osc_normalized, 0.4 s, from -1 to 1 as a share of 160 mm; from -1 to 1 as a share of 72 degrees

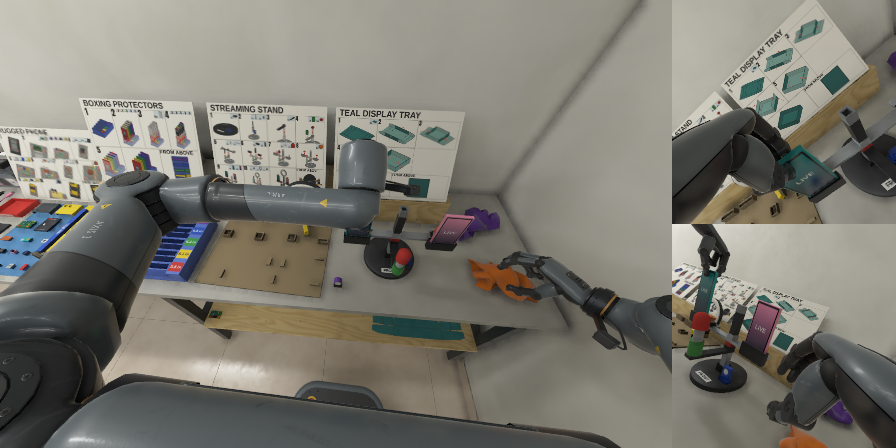R 433 -402 186, 32 49 -81, 82 28 49, 37, tips 17 20 123, 26 73 124, 6 73 125, -13 40 66. L 531 -17 312, 5 3 -100, -100 2 -5, 2, tips 17 -36 123, 24 -55 124, 6 -54 124, -13 -42 57. Head 6 50. Camera 127 8 708, 64 7 -77, 10 -99 0

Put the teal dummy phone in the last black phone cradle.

[0.000, 0.000, 0.000, 0.000, 0.000, 0.000, 0.24, 0.000, 0.000, 0.000, 0.000, 0.000, 0.000, 0.000, 0.000, 0.000, 0.000, 0.000, 0.000, 0.004, 0.007, -0.120, 0.000, 0.000, 0.000, 1.00, 0.000, 0.000, 0.000, 0.000, 0.000, 0.000, 0.000, 0.000, 0.000, 0.000, 0.000, 0.000, 0.000, 0.000]
